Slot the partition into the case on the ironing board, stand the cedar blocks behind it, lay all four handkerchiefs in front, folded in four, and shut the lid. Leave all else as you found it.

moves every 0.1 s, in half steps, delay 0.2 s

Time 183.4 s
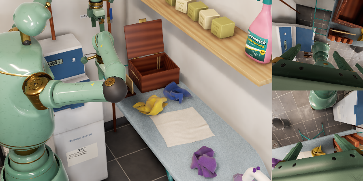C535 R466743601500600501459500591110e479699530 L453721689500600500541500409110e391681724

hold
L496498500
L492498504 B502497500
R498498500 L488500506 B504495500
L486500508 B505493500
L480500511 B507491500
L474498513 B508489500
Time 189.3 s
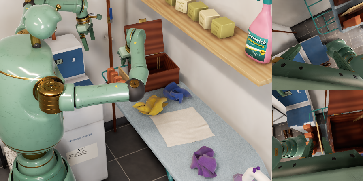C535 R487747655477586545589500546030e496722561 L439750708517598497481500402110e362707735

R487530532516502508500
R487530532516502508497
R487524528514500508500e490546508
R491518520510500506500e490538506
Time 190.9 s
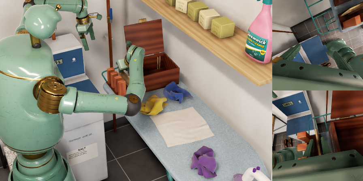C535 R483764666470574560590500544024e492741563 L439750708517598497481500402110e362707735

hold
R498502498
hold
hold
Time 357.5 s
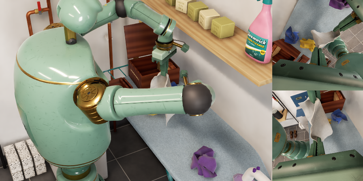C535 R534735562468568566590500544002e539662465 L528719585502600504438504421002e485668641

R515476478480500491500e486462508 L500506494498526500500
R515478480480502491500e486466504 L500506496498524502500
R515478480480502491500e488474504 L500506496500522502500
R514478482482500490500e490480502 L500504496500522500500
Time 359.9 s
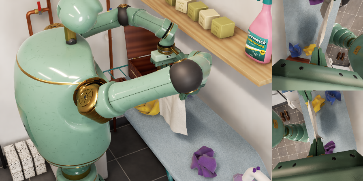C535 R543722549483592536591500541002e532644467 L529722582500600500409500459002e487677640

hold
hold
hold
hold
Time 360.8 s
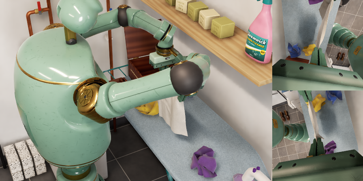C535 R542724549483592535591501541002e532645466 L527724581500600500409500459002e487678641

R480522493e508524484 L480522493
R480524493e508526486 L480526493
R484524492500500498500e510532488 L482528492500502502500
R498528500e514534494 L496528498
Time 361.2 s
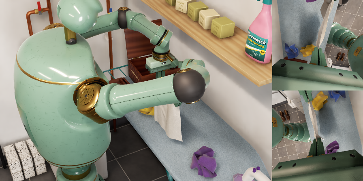C535 R538729547484592536591500541002e533649463 L524729580500600500409500459002e487681641

R516530508e518536504 L514530506
R526530511e518536510 L524532511
R530530513e518540510 L530530513
R532528515e516532514 L532528515
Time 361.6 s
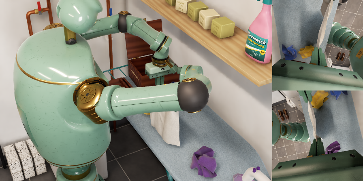C535 R539735548484592535591500541002e536656462 L524736580499600500409499459002e487686641

R534526515e515522522 L534526515500500498500
R536526517e513516522 L536528517
R536528517e513516526 L538528517
R534530517 L536530517
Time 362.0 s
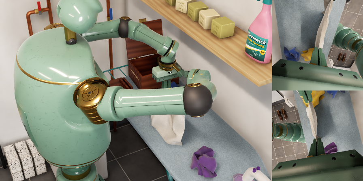C535 R546741551484592535591500541002e540663466 L531742583499600500409499459002e487692640

R534530515 L534530515
R532530513 L532530513e502532484
R530528513 L532528513
R530526513 L530528513
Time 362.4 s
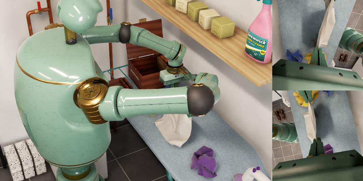C535 R554748554484592535591500541002e543667472 L539749587499600500409499459002e487697637

R528526513 L530528513
R524526513 L528524511
R522524511 L524524509
R522522509 L522522509
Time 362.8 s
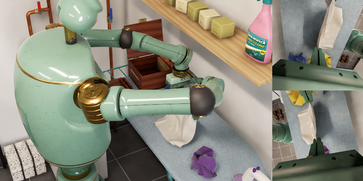C535 R560754557484592535591500541002e545672477 L546755590499600500409499459002e488703634

R520520509 L520520509
R518518508 L518518510500500498500
R514518506502500498500 L516518508
R510520506504500494500 L510520504502500494500
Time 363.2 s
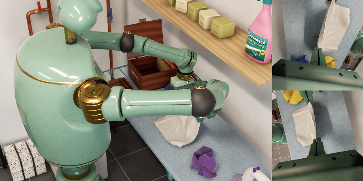C535 R565759560484592535591500541002e546676481 L550760592499600500409499459002e489705630

R506520504504500490500 L504520500504500490500
R500512500 L500514500504500492500
R498504500502500498500
hold
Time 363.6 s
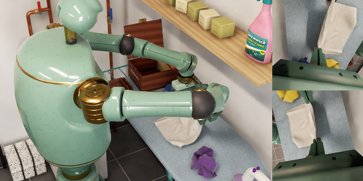C535 R567763561488592537591495541002e546679482 L552764592504600502409504459002e489708629

L500498500
hold
hold
hold
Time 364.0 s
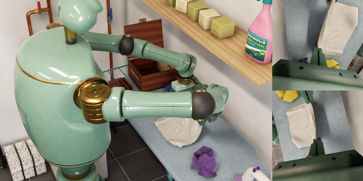C535 R567763561488592538591495541002e546680482 L553764593504600502409505459002e488708629

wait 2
R506498502502500496500 L506498504500500496500
R514498506502500494500 L512498508502500494500
R518496508502502494500 L518498510502498494500
R520496509504502494500 L522496509504498492500
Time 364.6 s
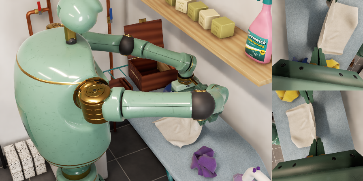C535 R568763561489592538591494541002e546680482 L553764593505600502409506459002e488708629

R524496509504500492500 L524494509504500490500
R528498511504500490500 L526496511504500490500
R530498513504500488500 L528498513504500490500
R530500513506500490500 L530500515506500490500
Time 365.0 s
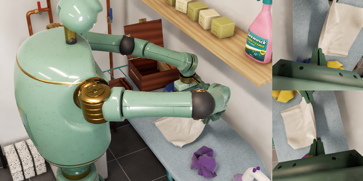C535 R572763563493591540591489541002e546680483 L558764595510599505410511459002e489708629

R528502513506500490500 L530500513506500490500
R528502513504500490500 L528500511504500490500
R526500511504500492500 L526500511504500492500
R522500509504502494500 L522500511504500492500
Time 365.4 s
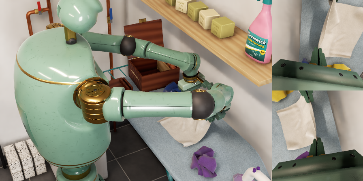C535 R579763565500590543590481540002e547682485 L564764598517598508411519459002e490707626

R518500508504502494500 L518500508502500492500
R514500508502500494500 L514500508502500494500
R508498506 L508500506
hold
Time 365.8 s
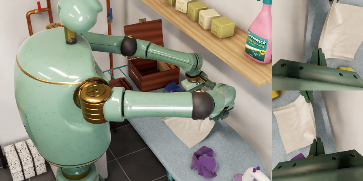C535 R584763567505589545589476539002e547684487 L569764600523597510412525460002e491707624

R500498500
hold
R500502500 L500500498
R500510500 L498510500
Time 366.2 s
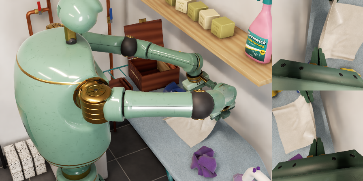C535 R585763568506589545588474539002e547684488 L570764601524597511412526460002e491707624

R502518502 L498520500
R502528502 L496528500
R504534502 L496532500
R504536504 L496536500
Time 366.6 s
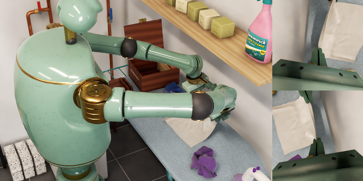C535 R585766569506589545588474539002e547686489 L570767601524597510412526460002e491708623

R502534504 L498536500
R502530504502500498500 L498530500
R504524502 L496524500
L498512500
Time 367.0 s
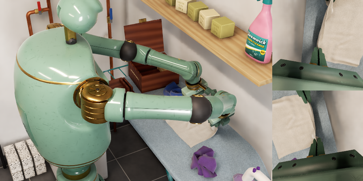C535 R586774569506589545588474539002e546691491 L570775601523597510412526460002e490711622

R500502500
hold
L498498500
hold
hold
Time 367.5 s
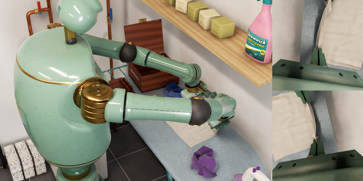C535 R587776570506589546588474539002e546694492 L570777601524597511412526460002e490713621

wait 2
B503500500
B508500500
B513500500
B516500500
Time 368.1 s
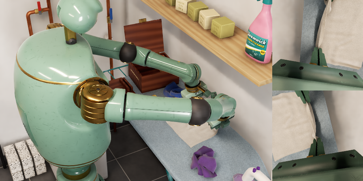C535 R587776570506589546588473539002e546694492 L570777601524597511412526460002e490713621

B516500500
B514500500
B509500500
hold
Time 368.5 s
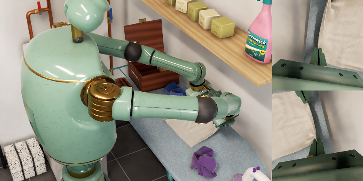C535 R593777572506589546588474539002e552694495 L576777604523597510412526460002e495713624

hold
hold
hold
hold
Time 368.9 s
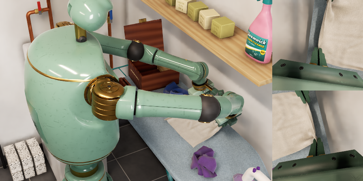C535 R595776573506589546588474539002e554694496 L578777605524597511412526460002e497713624

hold
hold
hold
R500504500498500504500 L500504500498500504500
